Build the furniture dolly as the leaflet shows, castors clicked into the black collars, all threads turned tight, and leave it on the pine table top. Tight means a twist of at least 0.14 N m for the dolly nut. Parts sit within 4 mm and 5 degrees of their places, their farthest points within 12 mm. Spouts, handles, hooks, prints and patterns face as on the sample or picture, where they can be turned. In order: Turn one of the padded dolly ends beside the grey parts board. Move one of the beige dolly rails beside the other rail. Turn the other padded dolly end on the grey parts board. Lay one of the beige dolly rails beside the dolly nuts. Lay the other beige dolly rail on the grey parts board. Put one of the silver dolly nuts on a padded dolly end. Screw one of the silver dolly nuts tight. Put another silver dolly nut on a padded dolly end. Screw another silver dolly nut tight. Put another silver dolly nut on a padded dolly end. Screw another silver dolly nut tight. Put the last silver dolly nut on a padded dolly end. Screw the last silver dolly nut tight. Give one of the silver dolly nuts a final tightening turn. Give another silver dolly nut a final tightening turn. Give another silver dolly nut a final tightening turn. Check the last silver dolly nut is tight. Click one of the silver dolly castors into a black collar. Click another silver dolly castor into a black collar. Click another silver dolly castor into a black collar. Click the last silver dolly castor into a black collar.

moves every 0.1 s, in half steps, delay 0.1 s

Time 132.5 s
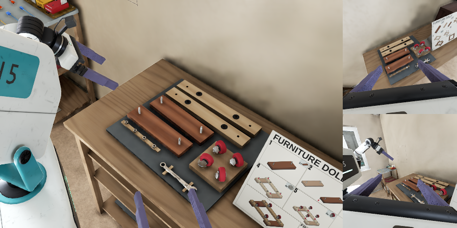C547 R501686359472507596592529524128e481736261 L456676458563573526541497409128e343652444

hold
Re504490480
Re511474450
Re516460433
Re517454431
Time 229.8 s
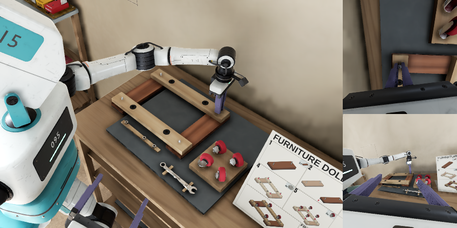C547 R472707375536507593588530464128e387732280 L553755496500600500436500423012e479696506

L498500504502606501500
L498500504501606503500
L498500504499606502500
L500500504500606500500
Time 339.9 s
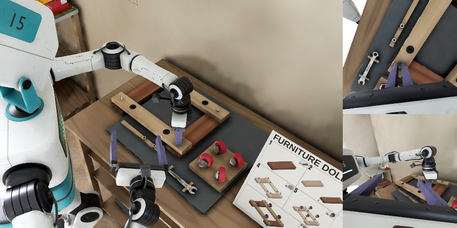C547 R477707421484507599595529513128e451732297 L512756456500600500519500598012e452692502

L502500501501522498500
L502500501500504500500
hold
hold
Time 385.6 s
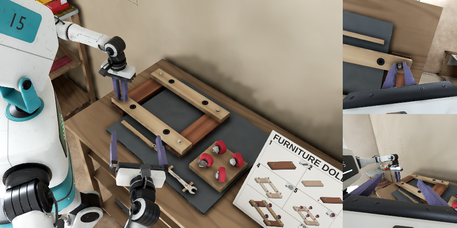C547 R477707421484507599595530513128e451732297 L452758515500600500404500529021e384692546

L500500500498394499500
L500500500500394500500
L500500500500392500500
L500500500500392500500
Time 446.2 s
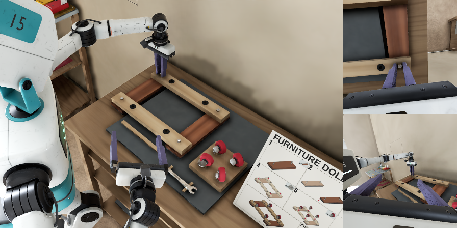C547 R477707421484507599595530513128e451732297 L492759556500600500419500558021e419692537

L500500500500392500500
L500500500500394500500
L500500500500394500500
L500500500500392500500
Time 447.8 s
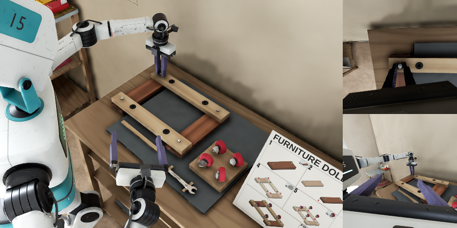C547 R477707421484507599595530513128e451732297 L492758556500600499586500449021e420693537

L500500500502394501500
L500500500502394501500
L500500500500394500500
L500500500500394500500e500494500
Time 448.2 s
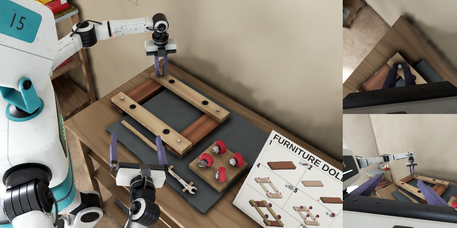C547 R477707421484507599595529513128e451732297 L492758556500600500596500527021e420693537

L500500500500400500500
L500500500500438500500
L500502500500478500500
hold
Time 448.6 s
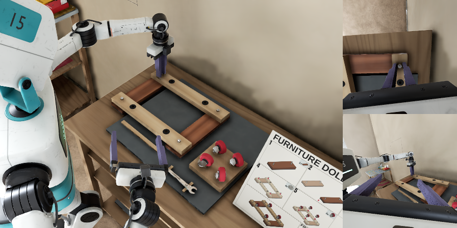C547 R477707421484507599595529513128e451732297 L492758556500600500559500580021e420693537

L500500500500500500495
hold
hold
hold
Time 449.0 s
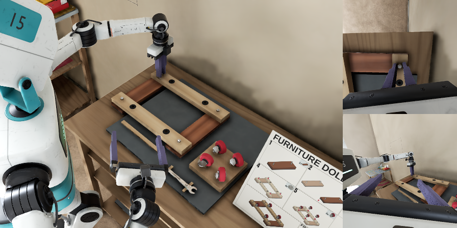C547 R477707421484507599595530513128e451732297 L492759556500600500558500582018e420693537

L500500500500500500495
hold
L500500500500500500496
hold
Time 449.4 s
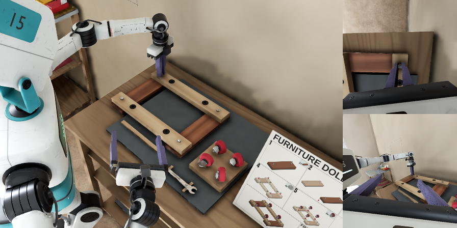C547 R477707421484507599595529513128e451732297 L492759556500600500558500582012e420693537

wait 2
L500500500500546500500
L500500500500590500500
L500500500500604500500
L500500500500606500500
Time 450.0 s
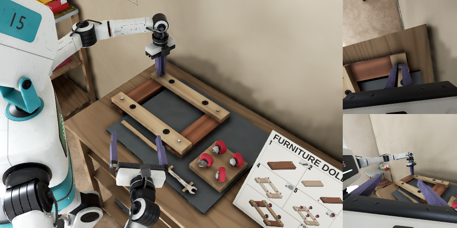C547 R477707421484507599595529513128e451732297 L492759556500600500581500558012e420693537

L500500500500608500500
L500500500499606502500
L500500500499606502500
L500500500500608500500
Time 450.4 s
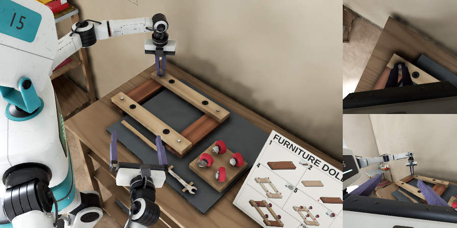C547 R477707421484507599595529513128e451732297 L492759556500600500598500482012e420693537

L500500500500608500500
L500500500500606500500
L500500500499606502500
L500500500500606500500
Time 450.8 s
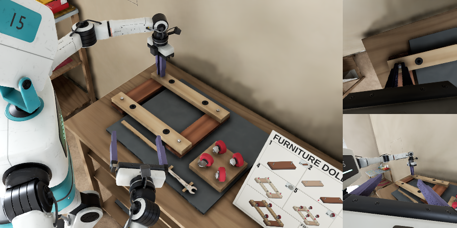C547 R477707421484507599595529513128e451732297 L493759556500600500555500417012e419693537

L500500500500606500500
L500500500500608500500
L499500502500608500500
L499500502500606500500
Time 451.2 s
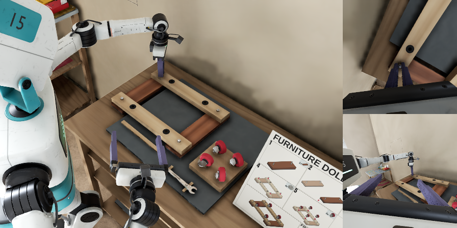C547 R477707421484507599595529513128e451732297 L493759556500600500478500402012e420693537

L499500502502606501500
L499500502502606501500
L499500502500606500500
L499500502499606502500
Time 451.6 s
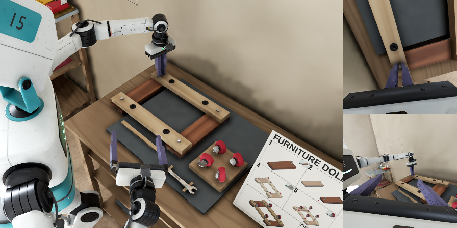C547 R477707421484507599595529513128e451732297 L492759556500600500415500448012e419693537

L499500502499608502500
L499500502500608500500
L499500502500606500500
L499500502502606501500
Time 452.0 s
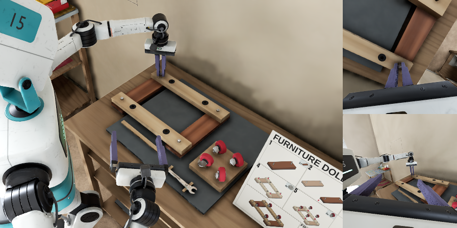C547 R477707421484507599595529513128e451732297 L492759556500600499403501526012e419693537

L499500502502606501500
L501500503500600500510
L502500501500562500509e503494499
L502498501502522501500
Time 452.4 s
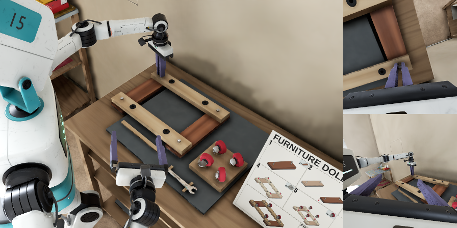C547 R477707421484507599595529513128e451732297 L492759556500600499450501586012e419693537

hold
L500500500
hold
L500500500500492500500
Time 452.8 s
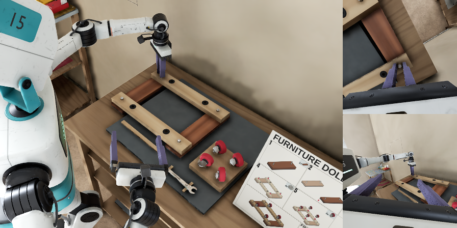C547 R477707421484507599595530513128e450732297 L492759556500600500458500591021e420692537

L500500500500456500500
L500500500500416500500
L500500500500396500500
L501500498500392500500
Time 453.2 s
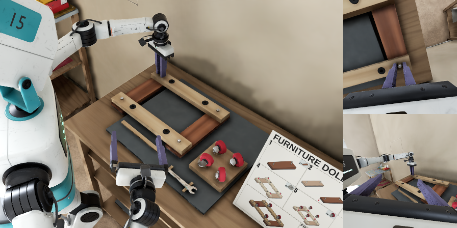C547 R477707421484507599595530513128e450732297 L492759556500600500431500573021e420692537

L501500498500394500500
L500500500500394500500
L498502499500392500500
L498502499500392500500
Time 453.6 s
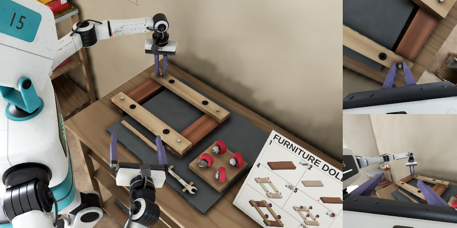C547 R477707421484507599595529513128e450732297 L493759556500600500400500501021e420692537

L499500502500394500500
L499500502500394500500e502494501
L500500500500394500500
L500498500501394498500
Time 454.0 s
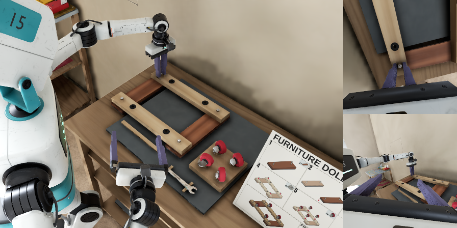C547 R477707421484507599595529513128e451732297 L492759556499600500430500429021e420692537

L500498500501392498500
L500500500500392500500
L502500501500394500500
L503500499500394500500
